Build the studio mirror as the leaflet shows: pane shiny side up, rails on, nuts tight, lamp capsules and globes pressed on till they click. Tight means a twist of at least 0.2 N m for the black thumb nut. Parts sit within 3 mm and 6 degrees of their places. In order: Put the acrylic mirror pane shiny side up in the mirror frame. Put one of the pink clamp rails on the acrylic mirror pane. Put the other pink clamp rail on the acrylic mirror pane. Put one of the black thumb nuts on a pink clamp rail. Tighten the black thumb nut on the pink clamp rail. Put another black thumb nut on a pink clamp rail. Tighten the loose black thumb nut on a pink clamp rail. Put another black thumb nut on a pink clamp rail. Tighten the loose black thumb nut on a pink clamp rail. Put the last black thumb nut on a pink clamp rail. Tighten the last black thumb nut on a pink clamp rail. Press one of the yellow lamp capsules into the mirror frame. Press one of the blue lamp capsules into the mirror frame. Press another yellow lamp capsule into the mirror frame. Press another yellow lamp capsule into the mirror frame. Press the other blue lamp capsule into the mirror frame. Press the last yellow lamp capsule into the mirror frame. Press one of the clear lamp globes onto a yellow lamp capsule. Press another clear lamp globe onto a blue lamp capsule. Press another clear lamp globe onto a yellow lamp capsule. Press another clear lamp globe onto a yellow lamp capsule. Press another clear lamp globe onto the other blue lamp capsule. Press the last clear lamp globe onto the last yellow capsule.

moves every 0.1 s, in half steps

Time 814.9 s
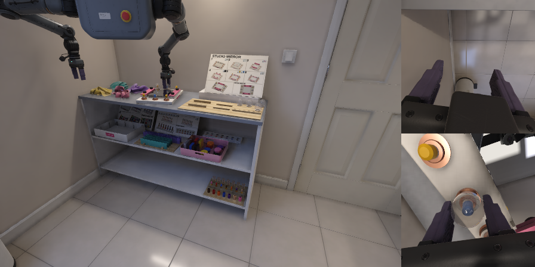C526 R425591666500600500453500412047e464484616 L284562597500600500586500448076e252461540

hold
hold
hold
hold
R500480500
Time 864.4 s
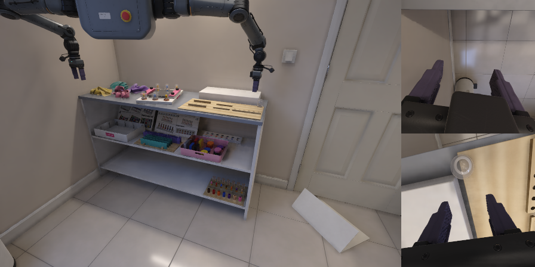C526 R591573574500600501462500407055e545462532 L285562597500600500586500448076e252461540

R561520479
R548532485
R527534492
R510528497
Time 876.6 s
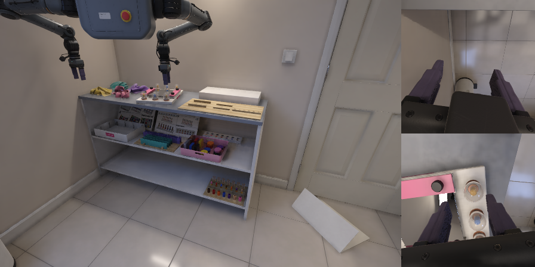C526 R440566591504600500487500401060e501469608 L284562597500600500586500448076e252461540

R526490516497538490500e495464507
R527492517497536490500
R527492517497536490500e507484497
R526490516497538490500e503468502
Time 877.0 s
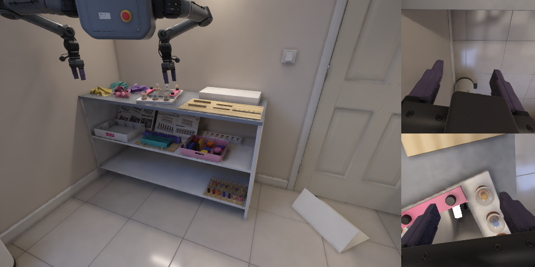C526 R446564595511599495459500409094e502463609 L284562597500600500586500448076e252461540

R526490516496538492500e503466500
R526490516496536492500e509484494
R526490516494536491500e517490490
R526490516493536493500
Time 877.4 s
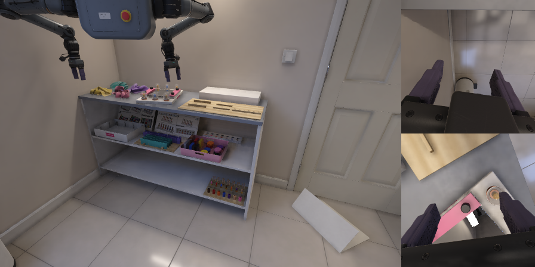C526 R451562598514598488435500424094e504458608 L284562597500600500586500448076e252461540

R526490516493536493500
R524490514493538493500
R522490513492538494500e517486490
R524490514492536494500e510476492
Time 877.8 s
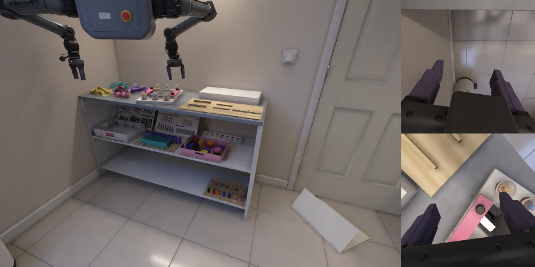C526 R457560602514596478416500446094e508456605 L284562597500600500586500448076e252461540

R524490514493536495500e510480490
R522490513492536497500e518490485
R521492512492532497500e516494487
R515494510494526498500e512498489
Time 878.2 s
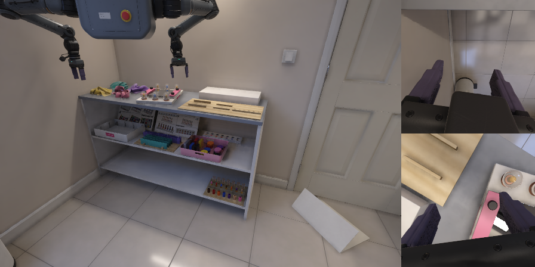C526 R461558605510595469405500469094e511453603 L284562597500600500586500448076e252461540

R510496507496518499500e511502491
R507496505497510498500
R503498502498506499500
hold
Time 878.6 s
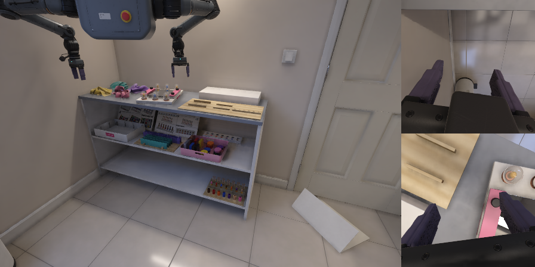C526 R462557605508594467403500476094e512453601 L284562597500600500586500448076e252462540

hold
hold
B500499500
B498497500
B496493499
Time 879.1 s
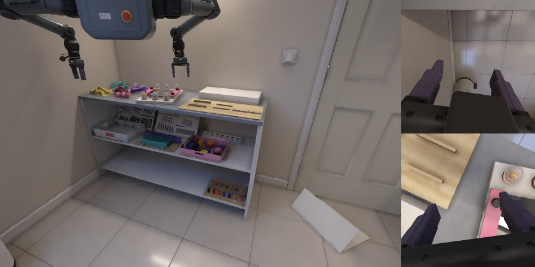C526 R463557605508594467403500476094e513453601 L285562597500600500586500448076e252462539

B494487498
B492482497
B489477496
R500500500 B487472495
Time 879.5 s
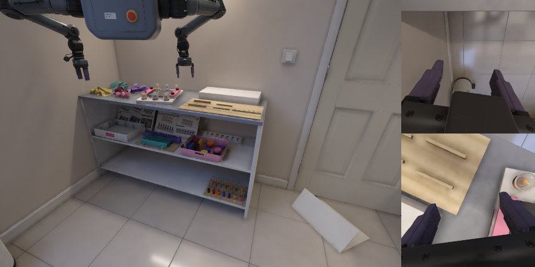C526 R473557600508594467403500477094e521453597 L295562594500600500585500447076e260462537

B485467495
B482463494
B480459493
B478455492
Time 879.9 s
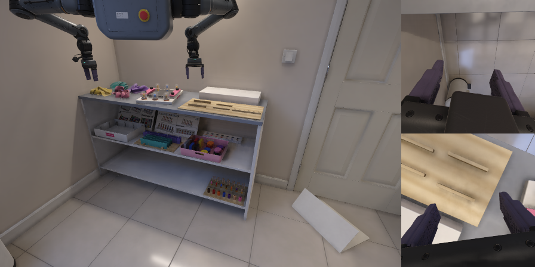C526 R491557591507594466402500479094e539453587 L313562588500600500584500446076e276462532

B477451492
B475447492
B474445491
B472442490
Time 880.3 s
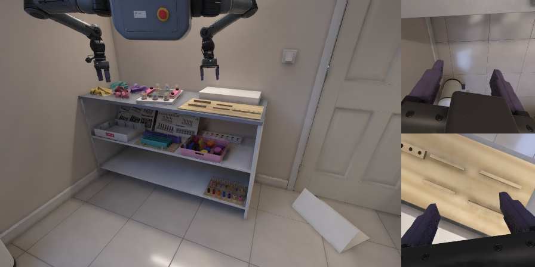C526 R517557578506594466402500482094e563453573 L339562580500600500583500444076e300462525

B471440490
B470438490
B470437490
B469435489
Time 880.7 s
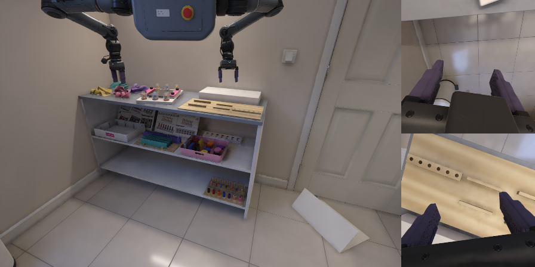C526 R546557561505594466401500485094e592453555 L368562569500600500581500441076e327462515

B468435489
B468434489
B469434489
B469435489
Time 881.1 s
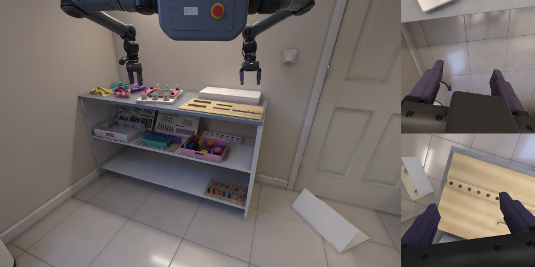C526 R573557544504594466401500488094e623453534 L396562557500600500579500439076e356462504

B470437490
B470438490
B471440490
B472442490
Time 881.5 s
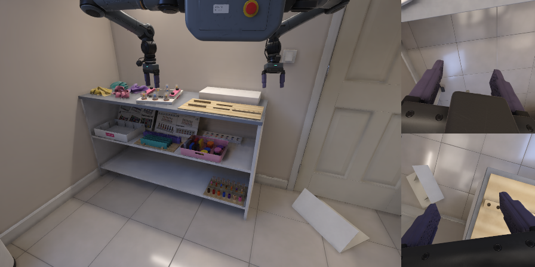C526 R605557524503594466400500491094e650453514 L428562543500600500577500436076e383462492

B473444491
B475447491
B477451492
B478455492
